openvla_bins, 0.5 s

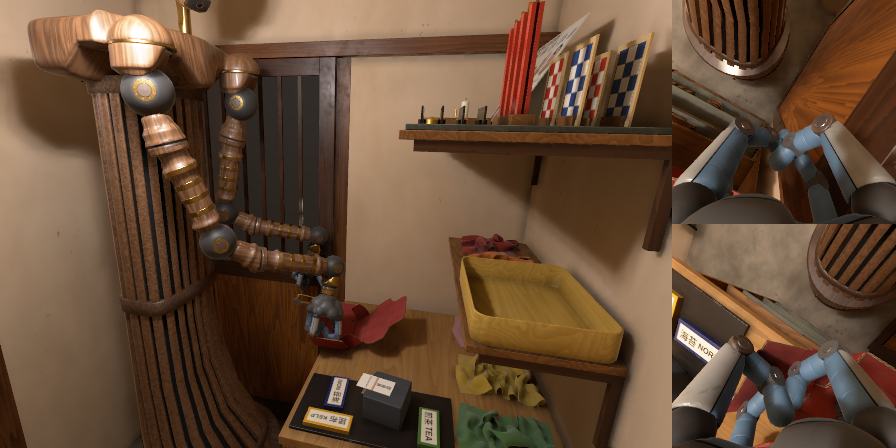R -62 431 1274, -19 98 -7, 44 15 89, 124, tips 0 -4 95, 5 5 109, 1 140 161, -14 3 112. L -163 311 1696, -30 91 29, -85 -39 35, 111, tips 0 -9 129, -6 -6 144, 0 -140 161, -1 0 164. Base. Camera 1624, 2 -96 -26

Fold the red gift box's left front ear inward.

128 128 128 128 128 128 166 128 128 128 128 128 128 126 130 126 128 128 128 106 140 109 120 129 129 171 128 128 128 128 128 128 128 128 128 128 128 128 128 128 128
